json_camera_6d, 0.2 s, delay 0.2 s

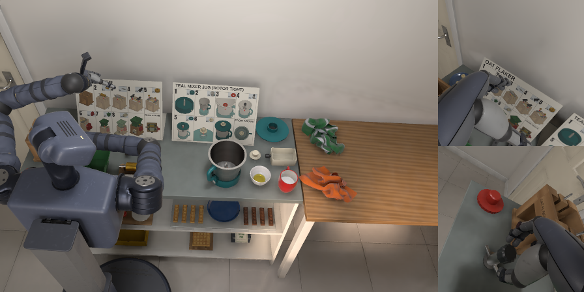R -699 73 1664, -5 63 78, -95 -28 17, 46, tips 15 16 125, 24 77 126, 6 77 125, -10 40 66, -21 39 59. L -460 -260 1477, 58 9 81, 70 46 -55, 96, tips 15 12 123, 21 -106 124, 4 -106 125, -13 -107 122, -28 -104 102. Base. Camera 1460, 5 -63 -78
{"right": {"position": [-0.699, 0.073, 1.664], "rotation": [-0.323, 0.728, -0.605, -0.945, -0.281, 0.166], "gripper": 0.046, "thumb": [0.015, 0.016, 0.125], "index": [0.024, 0.077, 0.126], "middle": [0.006, 0.077, 0.125], "ring": [-0.010, 0.040, 0.066], "little": [-0.021, 0.039, 0.059]}, "left": {"position": [-0.460, -0.260, 1.477], "rotation": [0.425, -0.882, -0.205, 0.696, 0.463, -0.548], "gripper": 0.096, "thumb": [0.015, 0.012, 0.123], "index": [0.021, -0.106, 0.124], "middle": [0.004, -0.106, 0.125], "ring": [-0.013, -0.107, 0.122], "little": [-0.028, -0.104, 0.102]}, "base": [0.000, 0.000, 0.000]}

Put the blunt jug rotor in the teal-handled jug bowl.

{"right": {"position": [-0.700, 0.076, 1.667], "rotation": [-0.323, 0.728, -0.605, -0.945, -0.282, 0.165], "gripper": 0.044, "thumb": [0.015, 0.019, 0.125], "index": [0.024, 0.075, 0.126], "middle": [0.006, 0.075, 0.125], "ring": [-0.010, 0.041, 0.066], "little": [-0.022, 0.039, 0.059]}, "left": {"position": [-0.460, -0.260, 1.477], "rotation": [0.425, -0.882, -0.205, 0.696, 0.463, -0.548], "gripper": 0.096, "thumb": [0.015, 0.012, 0.123], "index": [0.021, -0.106, 0.124], "middle": [0.004, -0.106, 0.125], "ring": [-0.013, -0.107, 0.122], "little": [-0.028, -0.104, 0.102]}, "base": [0.000, 0.000, 0.000]}
